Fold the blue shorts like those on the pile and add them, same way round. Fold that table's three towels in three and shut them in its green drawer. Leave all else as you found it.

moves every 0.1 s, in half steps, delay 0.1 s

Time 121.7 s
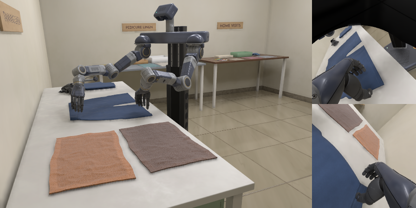C517 R382608596488599496526500404055t515512624i521582625m504582625r488582622l473585609e415566689 L480608602500600500538500408055t515488624i521418626m504418625r488418622l473415609e539579625

R503500502
R502502501 L502502501
R497508501501500503500 L502508501
R494514499500502504500 L502516504
R488522497499504506500 L502524504
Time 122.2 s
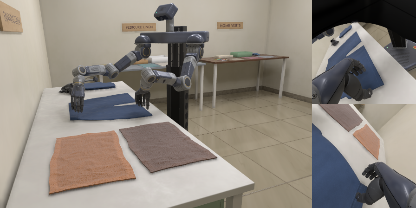C517 R381609596487599497526500404055t515512624i521582625m504582625r488582622l473585609e415567689 L480609602500600500538500408055t515488624i521418626m504418625r488418622l473415609e539580625

R484528495499504506500 L502528501499500502500
R484530495497504508500 L502530501
R487526494497504508500 L502528501
R489520498499502506500 L501520503
R494512499500502504500 L501512503
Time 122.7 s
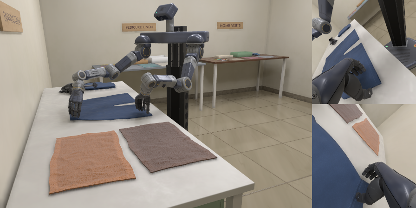C517 R376617594481598496523500403055t515512624i521582625m504582625r488582622l473585609e417567687 L479617602500600500538500408055t515488624i521418626m504418625r488418622l473415609e540582626

R498504499
hold
hold
hold
L502500501
R502500504 L502502501
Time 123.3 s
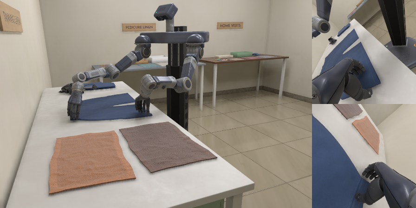C517 R375618594480598496522500402055t515512624i521582625m504582625r488582622l473585609e417567687 L479618602500600500538500408055t515488624i521418626m504418625r488418622l473415609e540582627

R501504503 L503502502
R502504501 L503502502
R504502500 L502502501
R503500502 L502502501
R501502503 L502502501
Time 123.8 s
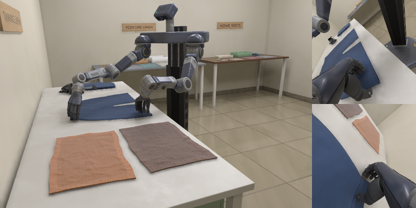C517 R375619594480598496522500402055t515512624i521582625m504582625r488582622l473585609e417567686 L479619602500600500538500408055t515488624i521418626m504418625r488418622l473415609e540582627

hold
R503500502 L503502502
R503500502 L503502502
L502502501
R503500502 L502502501
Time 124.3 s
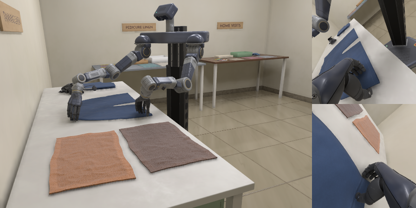C517 R375620594480598496522501402055t515512624i521582625m504582625r488582622l473585609e418567686 L479620602500600500538500408055t515488624i521418626m504418625r488418622l473415609e540582627

R503502502 L502502501
L503504502
R502500501
hold
hold
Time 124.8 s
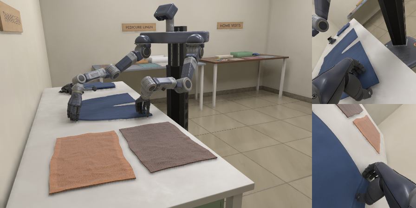C517 R375621593480598496522501402056t515511624i521582625m504582625r488582622l473585609e418567685 L479621602500600500538500408055t515488624i521418626m504418625r488418622l473415609e540583627

R502500504
R502502504 L502502501
hold
R502504504 L502504501
R501506503 L502504501
hold
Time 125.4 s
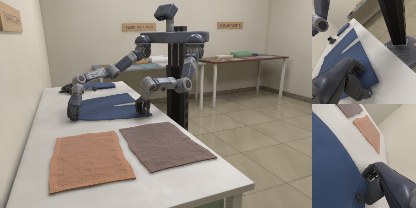C517 R375621594480598496522500402056t515512624i521582625m504582625r488582622l473585609e418567685 L479621602500600500538500408055t515488624i521418626m504418625r488418622l473415609e540583627

L502504501
Rt499501500
R501508503 L502506501
hold
Ri500500501 Lm500499500
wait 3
L502504501m500499501
hold
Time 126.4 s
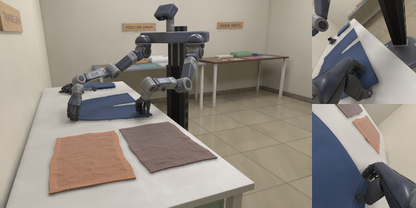C517 R375621593480598495522500402055t515511624i521581626m504582625r488582622l473585609e418567685 L479621602499600501538501408055t515488624i521418625m504418625r488418622l473415609e540582627

R502508504i500501500
L502506501
Li500499499
R501508503t500502500i501501499
hold
hold
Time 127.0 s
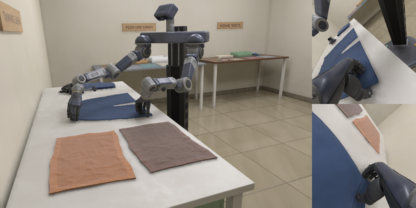C517 R375621593480598495522500402056t515511624i521582625m504582625r488582622l473585609e418567685 L479621602499600500538501408055t515488624i521418625m504418625r488418622l473415609e540582627

Rt500504500i500498500m500497500r500497500l500499500 Lt500497500i500502501m500502501r500503500l500501500
R501506506t500506500i500495500m500495500r500495500l500496500 L501504503t500495500i500505501m500505500r500505500l500504500
R500506507t500505500i500495501m500495500r500495500 L500506504t500495500r500505500
R499508509t500505500i500495501m500495500r500495500l500497500 L500506507t500495500i500505500m500505500r500505500l500504500
R499508509t500505500i500495500m500495500r500495500l500497500 L500506507t500496500i500505500m500505500r500505500l500503500
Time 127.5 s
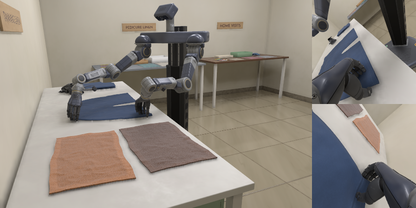C517 R374621594480598496522500402049t515514624i521579626m504577625r488577622l473581610e418567686 L479621603499600500538501408046t515483624i521422625m504422625r488423622l473420610e540583627

R498508511m500495500r500495500l500497500 L500506507t500496500i500505500m500505500r500505500l500504500
R498508511t500505500i500494500m500495500r500495500l500497500 L500506507t500496500i500505500m500505500r500505500
R498508511t500504500i500495500m500495500r500495500l500496500 L501506506i500505500m500505500r500505500l500504500
R498508511t499504500i500495500m500495500r500495500 L501506506t500496500i500505500m500504500r500505500l500504500
R497508512t499504500i500494500m500495500r500495500l500496500 L500506507t500496500i500505500m500505500r500505500
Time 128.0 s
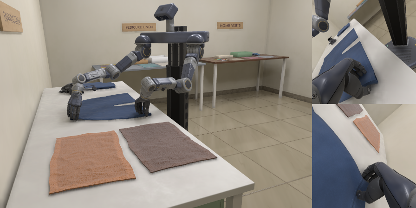C517 R374621596480598495522500402037t516519624i521573625m504569626r488569622l472575610e417568687 L478621605499600500538501408035t515479624i521428625m504429625r488431622l472425610e540584628

R498508511t499504500i500495500m500494500r500495500l500496500 L500506507t500496500i500505500r500505500l500504500
R498508511t499504500i500495500m500494500r500495500l500496500 L500508507t500496500i500505500m500504500r500505500l500504500
R497508512t499504500i500494500m500494500r500495500l500496500 L500508507t500496500i500504500m500504500r500505500l500504500
R497508512t499504500i500494500m500494499r500495500l500495500 L500506507t500495500i500504500m500504500r500505500l500505500
R498508511t499504500i500494499m500494499r500495500l500495500 L500506507t500495500i500504500m500504500r500505500l500505500
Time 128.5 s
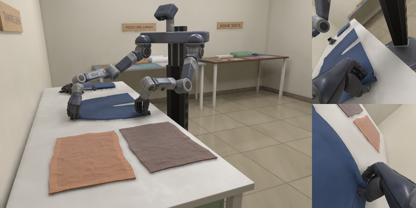C517 R373621597480598495522500402024t516526624i521567626m504562626r488562622l472569610e417569689 L478621606499600500538501408023t515473624i521435625m504435625r488438622l472431610e540584629

R498508511t499504500i500493499m500494499r500494500l500494500 L500506507t500495500i500504500m500504500r500505500l500506500
R497508512t499504500i500494500m500495500r500494500l500494500 L500508507t500495500i500504501m500504501r500505500l500506500
R495508511t499503500m500495500r500494500l500494500 L500508507t500495500i500504501m500504501r500505500l500506500
R496508510t499503500i500495500m500495500r500494500l500494500 L500508507t500494499i500504500m500504500r500505500l500506500
R497508508t499503501i500493500m500495500r500494500l500494500 L501508506t500494500i500506500m500505500r500505500l500506500
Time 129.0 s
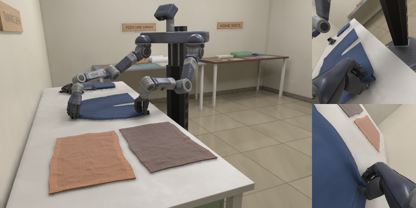C517 R373621599480598495522500402012t516531624i521561626m504555626r488553622l472560610e416570690 L477621608499600500538500408011t515467625i521442626m504441625r488446622l472440610e540585630

Rt499504500i500493499m500494499r500494500l500494500 Lt500494500i500505500m500505500r500506500l501506500
Rt499505500i500492499m500494499l501494500 L503506502t500495500i500505500m500505500r500506500l501506500
R499508506t499506500i500492499m500494500l501494500 Lt499492499i500501499m500505500l500506500
Rt499504500i500493499l501494499 Lt499496499m500506500l500505499
Rt499501499i500492498m500496499 Lm500504499
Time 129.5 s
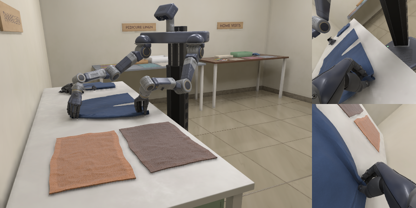C517 R373621599480598495522500402004t516534625i521555627m504550627r488547622l472552610e416570690 L477621608499600500538500408005t516465626i520444626m504446626r487452622l472449610e540585630

Rt500517495i499489496m500494497 Lt501483494i500510497m501505497r500500499
Rt502533486i498482492m501490494 L503506499t503467485i499518493m501508495
Rt505546476i497475488m502486492 Lt505455474i498525489m501512493
Rt506546475i497474487 Lt505457475
Li499524488
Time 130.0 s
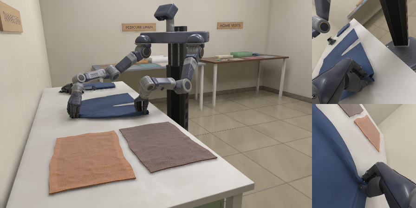C517 R373621599480598496522500402001t516535625i521553626m503549627r488547622l473549609e416570690 L477621608499600500538500408000t516461625i521446626m502447625r487452622l472451609e540585630

Rt506545474
Lt505457475i497525488m503513494r500501500
R501504506 L503498502i498525488
R500496507500498500500 L502488504
R499488509500496500500 L501472510i497526487m501515492
R498478511500496500500 L499458513
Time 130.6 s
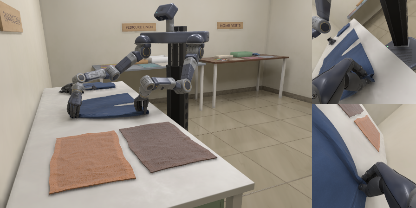C517 R372620600480598495523500403000t516535625i521553626m503549627r488547622l473549609e416570691 L477619608500600500538500408000t517460625i522446626m505446626r487452622l472451609e539585630

R499472509500494500500 L498454515498500499500
R501472510500494500500 L497454517
R501476510 L496456518e500486486
R499478509497498501500 L496458518e505482480
R499480509496500500500 L495458520e504480482
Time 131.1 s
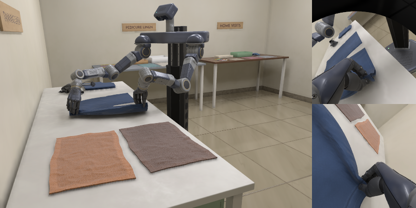C517 R372614602480598494527500404000t516536625i521553626m503549627r488547622l473549609e414570693 L475607613500600499538499408000t517460625i522446626m505446626r487452622l472451609e539583627

R501480510494500499500 L495458523e502480482
R500480512 L494458525e501482484
R498482511497500498500m503485491 L493458526e499480483
R499484509496500500500 L490460527e499478483
R500484512496500500500 L490462527e498478485
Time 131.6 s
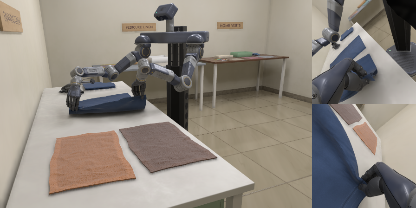C517 R371609604482598490527495404000t516536625i521553626m503549627r488547622l473549609e413571697 L473596619501600499538499408000t517460625i522445626m505446626r487452622l472451609e539578623

R500484512496500500500 L491462530e498478485
R500484512496500500500 L493464531e498476485
R500484512497500498500 L491468530e497476486
R500484512495500497500 L490470531e497474486
R500486512494500499500 L489470533e497474486
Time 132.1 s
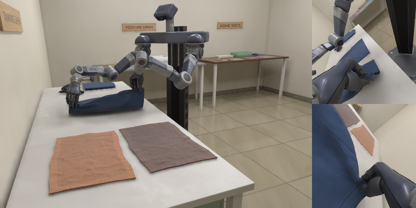C517 R370605607483598486527491404000t516536625i521553626m503549627r488547622l473549609e412572700 L469586627501600499538499408000t517460625i522445626m505446626r487452622l472451609e539571619

R499486513496500500500 L489470533e497474486
R499486513496500500500 L489472536e497472486
R498486515496500500500 L488472538e493470489
R499488516494500499500 L488474538e492472490
R499488516494500499500 L487476539e486478496
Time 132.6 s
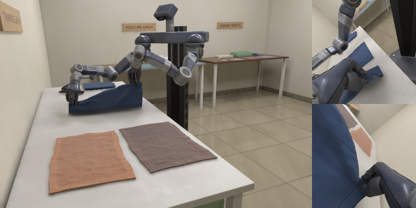C517 R369602610484597481527486405000t516536625i521553626m503549627r488547622l473549609e412574704 L465579636501600499538499408000t517460625i522445626m505446626r487452622l472451609e537564616

R499490513 L489480533e485486502
R501492510498500499500 L491486525
L498492515
R503496502
R502496501
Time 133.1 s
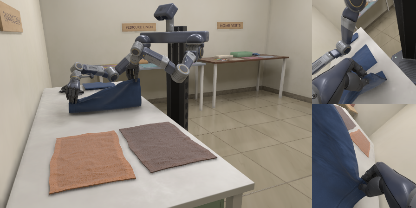C517 R369601612485597479527483405000t516536625i521553626m503549627r488547622l473549609e412575706 L462575643501600499538499408000t517460625i522445626m505446626r487452622l472451609e535562616

hold
hold
hold
Lm500515492
hold
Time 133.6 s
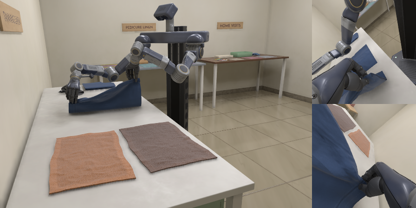C517 R368601612485597479527483405000t516536625i521553626m503549627r488547622l473549609e412575706 L462575643500600499538499408000t517460625i522445626m505446626r487452622l472451609e535562616

hold
Lt504457474
hold
hold
hold
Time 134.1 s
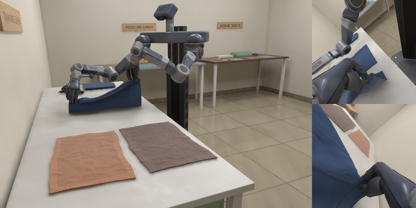C517 R368601612485597479527483405000t516536625i521553626m503549627r488547622l473549609e412575706 L462575643500600499538499408000t518460625i522445626m509446626r487452622l472451609e535562616

hold
hold
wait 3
R501492506497500501500 L500490507
R499486513 L497482512
R498480522496500500500 L493472522
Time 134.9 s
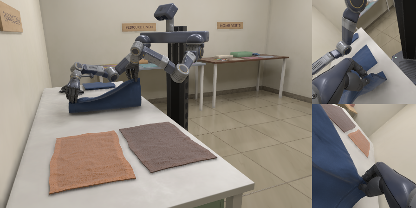C517 R368599613485596477527482405000t516536625i521553626m503549627r488547622l473549609e412575707 L462573644500600499538499408000t518460625i522445626m509446626r487452622l472451609e534561616

R495478527494500499500 L490468527
R495478530494500499500 L490468531502500501500
R494478529494500499500 L490470531
R494480529494500499500 L489474533
R493482531494500499500 L489476533
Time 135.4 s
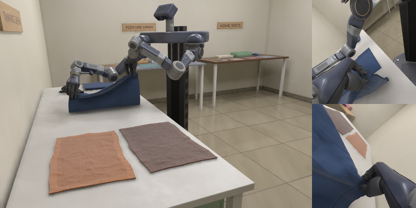C517 R366594621486595472526476407000t516536625i521553626m503550627r488547622l473549609e412577712 L458566652500600500538500408000t518460625i522445626m509446626r487452622l472451609e528556618

R493484534494500499500 L488480535
R492486535494500499500 L487484536
R491488534492500497500 L487486539
R489490536492500497500 L487486539
R491492537494500499500 L486488541e479484511
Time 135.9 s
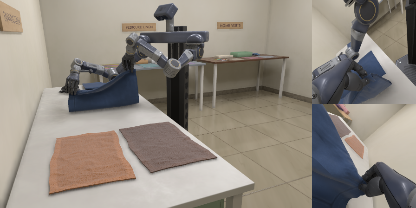C517 R363591630488593466526469408000t516536625i521553626m503550627r488547622l473549609e412579717 L454561662500600500538500408000t518460625i522445626m509446626r487452622l472451609e521553622

R492492535493500500500 L485492543
R493494531494500499500 L488496542
R492496528494500499500 L488498542497500501500
R493500526494500499500 L488502542494500499500
R495502523494500499500 L489504540494500499500
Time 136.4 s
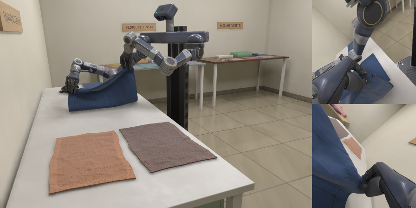C517 R360590638489591460525463410000t516536625i521553626m503550627r488547622l473549609e414582721 L449561674501600498538498408000t518460625i522445626m509446626r487452622l472451609e515550626

R497500517 L493504534496500500500
R498500511497500498500t506544475 L497504524
R501498506 L500502512
L502500504500500500500
hold
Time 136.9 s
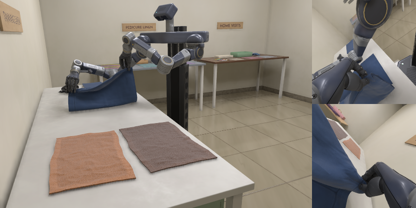C517 R359591640491590457525461412000t516536625i521553626m503550627r488547622l473549609e414582722 L447562679502600496538496408000t518460625i522445626m509446626r487452622l472451609e513550629

L503498502
R502498501
hold
hold
hold
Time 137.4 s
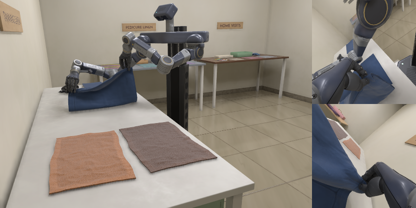C517 R359591640491590457525461411000t516536625i521553626m503550627r488547622l473549609e414582722 L447562679502600496538495408000t518460625i522445626m509446626r487452622l472451609e513550629

hold
hold
R504498500
R504498498 L506498499 B499499500
R506498494 L505498496 B498498500
R506496494e498496503 L506498494 B498497499
